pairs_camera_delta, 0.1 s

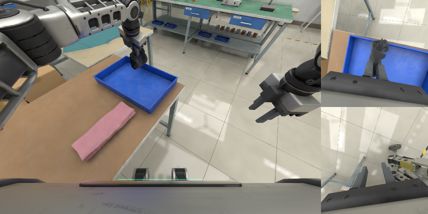R 325 20 358, 0 57 82, -2 82 -57, 40. L -128 -283 554, -9 22 97, 80 59 -6, 10. Base. Head 0 55. Camera 1247, 0 -57 -82

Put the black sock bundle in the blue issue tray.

R: position x=+0 y=+0 z=+0 | L: position x=+1 y=+27 z=+30 rotation rx=+0.1 ry=-0.2 rz=-0.4 grip=-4 | base forward=+0 left=+0 turn_left=+0.0
